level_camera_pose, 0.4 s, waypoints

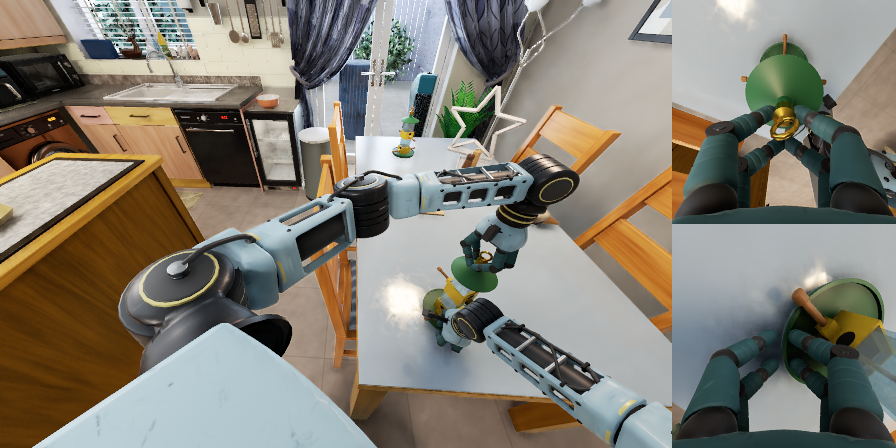R 318 667 258, 11 96 27, 37 -29 88, 11, tips 19 -14 131, 19 13 130, -19 14 131, -19 -14 131. L 331 424 319, -8 100 -4, 41 0 -91, 15, tips 19 16 130, 19 -16 131, -19 -5 127, -19 6 127. Base. Head 49 43. Camera 688, 0 69 73, 100 0 0
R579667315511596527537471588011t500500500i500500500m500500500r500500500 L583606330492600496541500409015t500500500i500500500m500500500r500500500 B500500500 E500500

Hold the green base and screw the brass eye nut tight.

R580668315510596526537472589008i500498500m500513504 L583606335493600505439500421001t500483493i500526487m500513493r500487493 B501500500
